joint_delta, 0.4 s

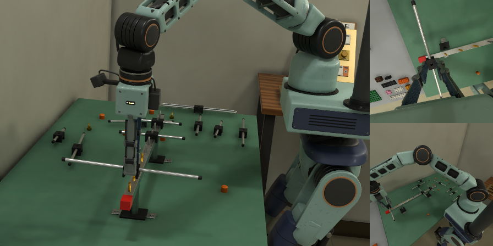R joints -35 57 29 62 -29 71 64, 448 465 172, 1 -8 -100, 0 -100 8, 26. Torso joints 398. Base. Camera 275 1578 658, 6 -94 -33, -99 -9 8

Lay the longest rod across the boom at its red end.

R499522490507495470501475 B500500500
